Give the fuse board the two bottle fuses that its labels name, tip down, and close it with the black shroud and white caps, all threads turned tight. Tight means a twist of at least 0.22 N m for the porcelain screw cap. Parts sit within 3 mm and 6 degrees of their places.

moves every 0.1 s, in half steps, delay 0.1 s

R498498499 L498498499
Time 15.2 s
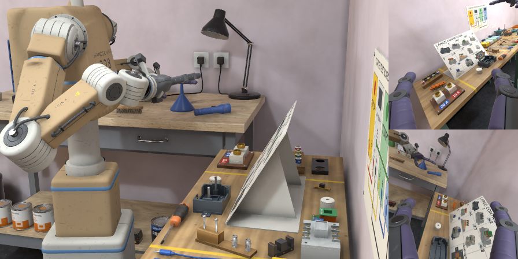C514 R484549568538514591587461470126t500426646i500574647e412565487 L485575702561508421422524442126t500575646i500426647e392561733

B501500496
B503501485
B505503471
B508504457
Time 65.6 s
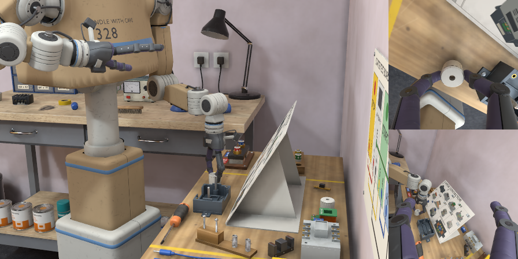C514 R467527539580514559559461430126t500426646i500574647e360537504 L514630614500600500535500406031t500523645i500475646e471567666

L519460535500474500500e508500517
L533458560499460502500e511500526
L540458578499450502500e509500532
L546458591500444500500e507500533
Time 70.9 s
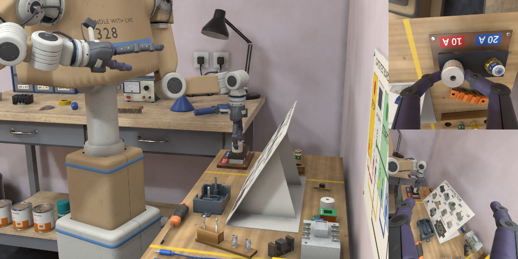C514 R467527539580514559559461430126t500426646i500574647e360536504 L537621668501600500538500593031t500524645i500477646e479565657

L496502499500610500500e496502505
L498504499500612500500
L498504499500610500500e501500502
L498502499500610500500e499502504
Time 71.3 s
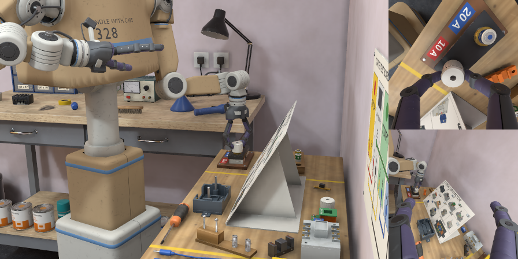C514 R467527539580514559559461430126t500426646i500574647e360536504 L537621668500600500592500538031t500524645i500476645e479564657

L498502501500604500500
L498502501500568500500
hold
hold
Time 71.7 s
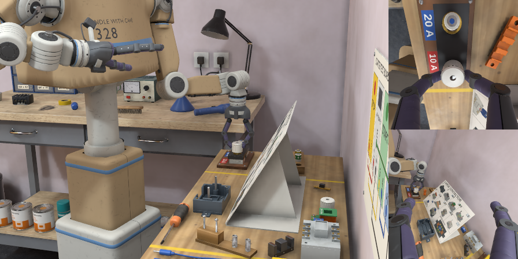C514 R467527539580514559559461429126t500426646i500574647e360537504 L537621668500600500596500471031t500523645i500476645e480564656

hold
Lt500484495i500524491
Lt500499500i500501500
Lt500502500i500498500
L498502501500492500500t500504500i500497500
L497502503500452500500t500504500i500497500
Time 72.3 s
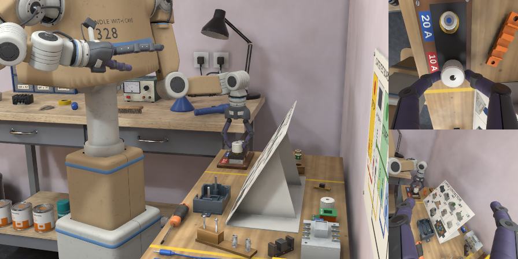C514 R467527539580514559559461429126t500426646i500574647e360537504 L537621667500600500596500471036t500526645i500474646e480564656

L498498506500408500500
L499498504500386500500t500502500i500498500
L499498502500384500500i500498500
L499498502500384500500t500502500
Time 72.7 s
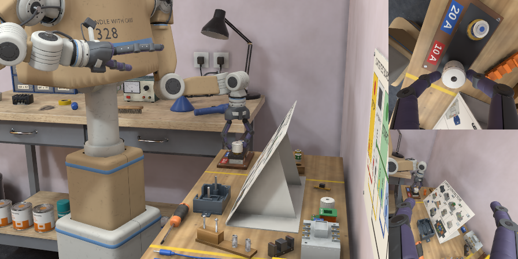C514 R467527539580514559559461430126t500426646i500574647e360537504 L537622668500600500594500535042t500529645i500471646e477565659

L499498502500382500500i500498501
L499498502500382500500
L499498504498384499500
L499498504498382499500
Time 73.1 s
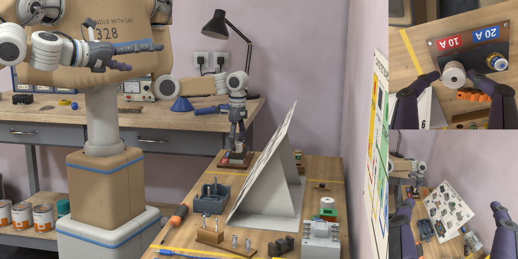C514 R467527539580514559559461430126t500426646i500574647e360537504 L537622668500600500524500597046t500531645i500469647e472566663

L499498502500382500500
L499498502500384500500
L499498502500382500500
L499498502498384501500
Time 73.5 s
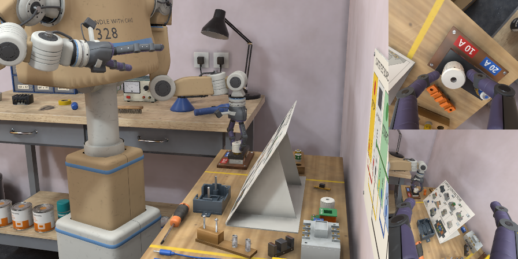C514 R467527539580514559559461430126t500426646i500574647e360537504 L537621668500600500451500587046t500531645i500469647e470567666

L499498502498382501500
L499498502500384500500
L499500502500384500500
L498500501500384500500
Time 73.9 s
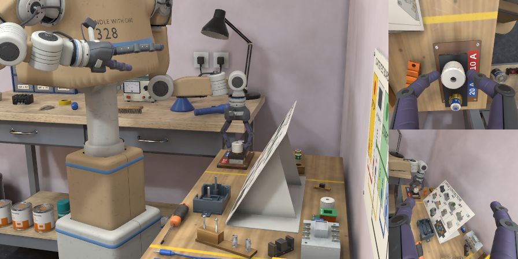C514 R467527539580514559559461430126t500426646i500574647e360537504 L537621668500600500400500509046t500531645i500469647e470567670

L497498503500384500500
L499498502500384500500
L501498502498384501500
L499498502498384501500
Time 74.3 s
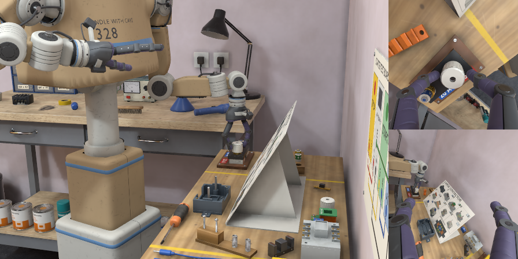C514 R467527539580514559559461430126t500426646i500574647e360537504 L537622668500600500421500439046t500531645i500469647e470567674

L499498502500382500500
L498498501500384500500
L499498502500384500500
L499498502499382502500
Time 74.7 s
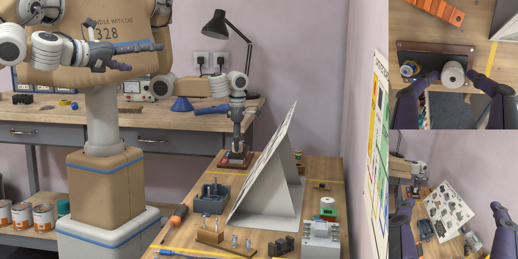C514 R467527539580514559559461430126t500426646i500574647e360537504 L537622668500600500506500400046t500531645i500469647e473566677

L499498502499384502500
L499498502500384500500
L499498502500386500500
L499498502499382502500
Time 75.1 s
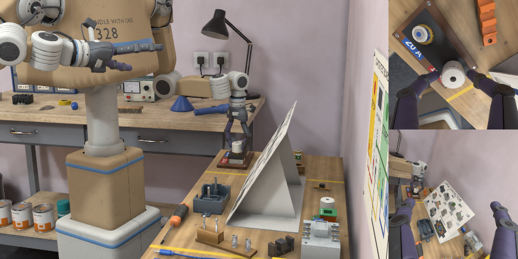C514 R467527539580514559559461430126t500426646i500574647e360537504 L537622668500600500572500431046t500531645i500469647e475566680

L498498501499384502500
L499498502500382500500
L499498502500392500500
L500498500499432502500e508498500
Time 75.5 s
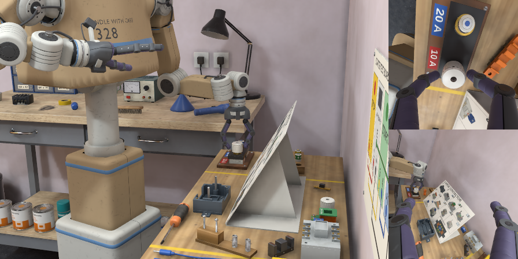C514 R467527539580514559559461430126t500426646i500574647e360537504 L537622668501600500600499509046t500531645i500469647e480565683

L499498502499474502500
L498498501
hold
Lt500495501i500505500
Lt500490501
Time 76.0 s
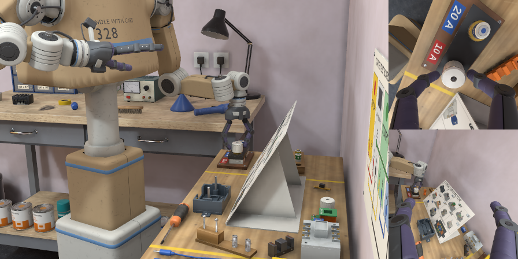C514 R467527539580514559559461430126t500426646i500574647e360537504 L537622668500600500596500529045t500531645i500469647e481565683

Lt500496501i500505500
Li500505500
L498498501500508500500t500501499i500505500
L498498501501546498500t500491497i500509497
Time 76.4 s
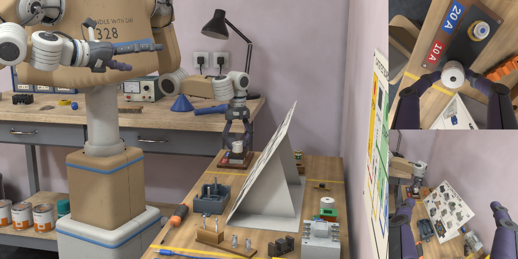C514 R467527539580514559559461430126t500426646i500574647e360537504 L537621668500600500596500528036t500527647i500474647e480565683

L499500502499586498500t500478492i500526490
L499500502498608499500t500467486i500540479
L498498501500610500500t500467484i500543475
L498498501501610498500t500468485i500543476
